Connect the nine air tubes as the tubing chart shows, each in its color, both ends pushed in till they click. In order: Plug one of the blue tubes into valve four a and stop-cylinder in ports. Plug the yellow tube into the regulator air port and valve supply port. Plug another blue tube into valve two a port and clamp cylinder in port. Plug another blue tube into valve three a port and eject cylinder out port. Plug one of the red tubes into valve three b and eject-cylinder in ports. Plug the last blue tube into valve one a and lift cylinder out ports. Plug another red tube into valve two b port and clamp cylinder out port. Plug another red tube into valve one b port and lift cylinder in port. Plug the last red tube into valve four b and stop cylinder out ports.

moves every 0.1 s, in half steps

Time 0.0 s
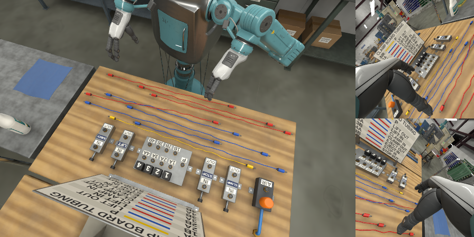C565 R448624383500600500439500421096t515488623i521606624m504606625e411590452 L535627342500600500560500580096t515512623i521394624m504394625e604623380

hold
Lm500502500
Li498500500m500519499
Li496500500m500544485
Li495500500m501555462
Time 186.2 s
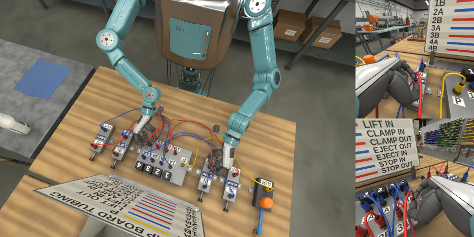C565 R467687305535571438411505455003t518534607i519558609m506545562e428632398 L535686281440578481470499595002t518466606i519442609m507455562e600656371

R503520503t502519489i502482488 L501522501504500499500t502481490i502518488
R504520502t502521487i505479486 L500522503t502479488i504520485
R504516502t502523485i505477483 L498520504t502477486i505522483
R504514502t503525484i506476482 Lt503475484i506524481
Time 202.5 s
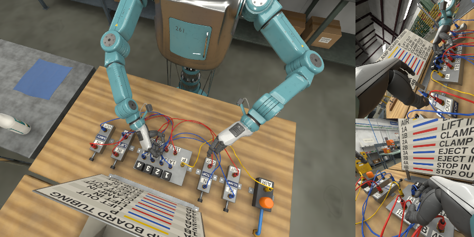C565 R486679300574568495490504401012t517528606i517566608m506543574e434631395 L539654291478592468580536549049t516497624i515410625m506457574e620627364

R525528501 L558498507
R520522501 L539500505
L518500502
hold
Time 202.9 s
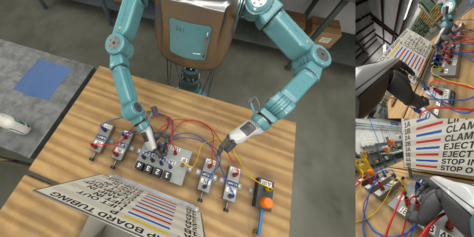C565 R490682300573568495490503401012t517528606i517566608m506543574e438634394 L546654292478592468580536549049t516497624i515410625m506457574e626625369

R499500499
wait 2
R506502516497500500500
R513504529
R511506530
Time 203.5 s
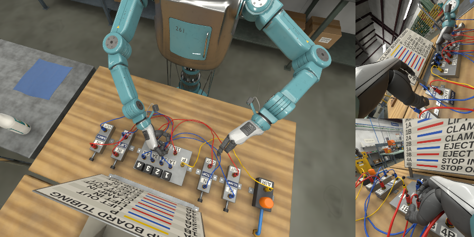C565 R491683303573568494490502401012t517528606i517567608m506543574e434634396 L546654292478592468580536549049t516497624i515410625m506457574e626625369

R507504523
R502508511500500500500
R499512501
R499518499
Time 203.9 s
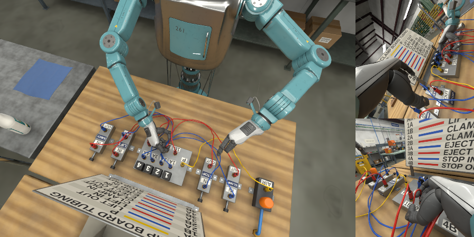C565 R492684305573568494490502401012t517528606i518566608m506543574e432634397 L546654292478592468580536549049t516497624i515410625m506457574e626625369

R499520499501500501500i500499500
R499526501
R498530504504498502500i499500500
R500534506
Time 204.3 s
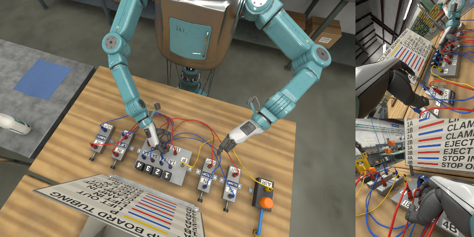C565 R492686305573568493490500400011t517528606i518565607m506543573e433635397 L546654292478592468580536549049t516497624i515410625m506457574e626625369

R498536507507500502500
R498536507508500500500i498501500m500501502
Ri498502501
Ri497502501m500501503
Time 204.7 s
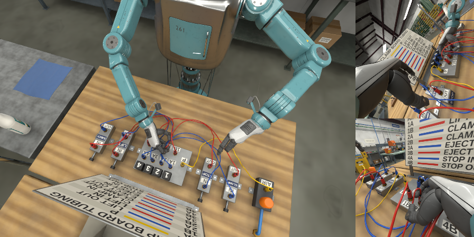C565 R492686304572569492490500401011t517528606i518564607m506543573e434635397 L546654292478592468580536549049t516497624i515410625m506457574e626625369

Ri497503501
R497534508t500498500i497505501
R498520507509500498500t499492500i495512501m500501504
R498506504507500496500t498489501i494517500m500502504
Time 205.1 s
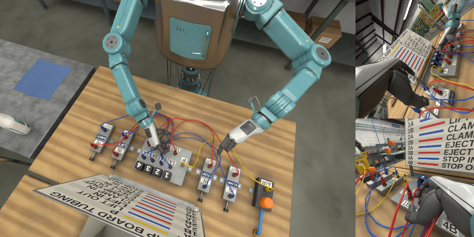C565 R492686305572569492490500401015t517525606i518566607m506543574e433635397 L546654292478592468580536549049t516497624i515410625m506457574e626625369

R496492493i494518500
R494480478504500496500t499496500i494516499
R492478470502500496500i495510499m499500500
R490480474i499498500m500499498
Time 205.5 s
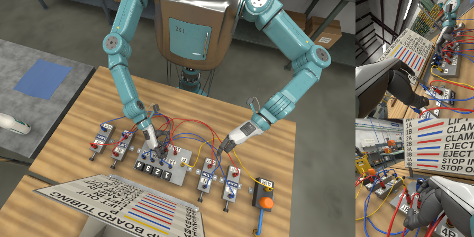C565 R491683301573568494490502400033t516517607i515585607m506545577e436634395 L546654291478592468580536549049t516497624i515410625m506457574e626625369

R468476486i499494500
R444464494i500493500e466476504
R428442504i499495500
R427426512500504500500i500497500
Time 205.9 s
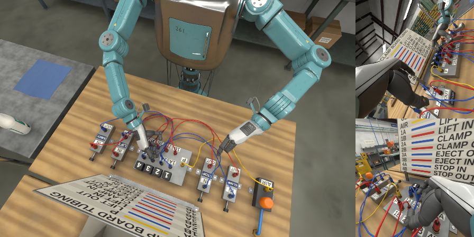C565 R481675300573568494490502401029t516517607i516578607m506544575e430630396 L546654292478592468580536549049t516497624i515410625m506457574e626625369

R432434538500512500500
R436450564500520500500
R440464579500524500500
R444470584501524499500
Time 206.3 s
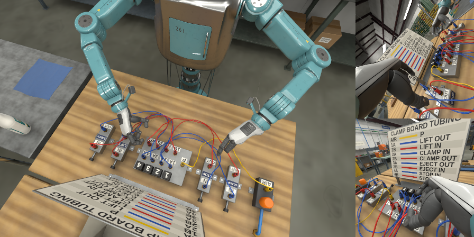C565 R466663311571568484477501403028t516517607i516577608m506544575e409617407 L546654292478592468580536549049t516497624i515410625m506457574e626625369

R446474589501524499500
R440472595501528499500
R435470597501532499500
R442472585500528500500
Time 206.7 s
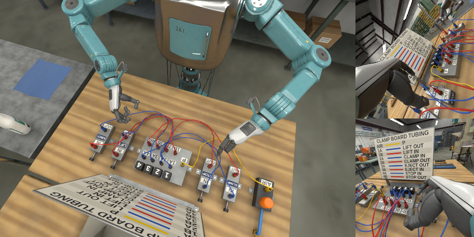C565 R453657330567568470457502410028t516517607i516577608m506544575e394616428 L546654292478592468580536549049t516497624i515410625m506457574e626625369

R457480566500520500500
R477490534500510500500
R492498510501504499500
hold
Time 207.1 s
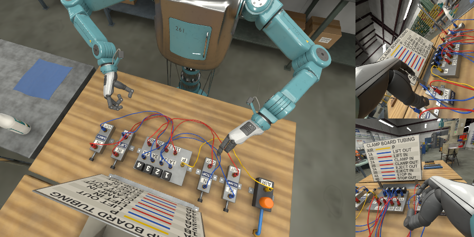C565 R447654338564567463449501414028t516517607i516577608m506544575e390616439 L546654292478592468580536549049t516497624i515410625m506457574e626625369

hold
R500500500
hold
hold
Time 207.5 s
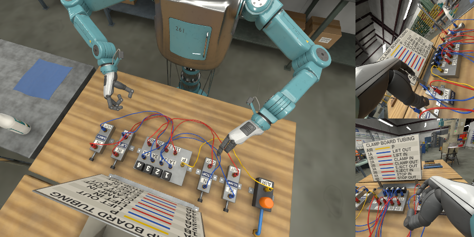C565 R447654338564567463449502414028t516517607i516577608m506544575e390616438 L546654292478592468580536549049t516497624i515410625m506457574e626625369

hold
hold
hold
hold
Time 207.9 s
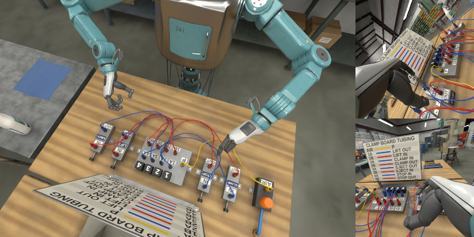C565 R447654338564568463449502414028t516517607i516577608m506544575e390616438 L546654292478592468580536549049t516497624i515410625m506457574e626625369

done
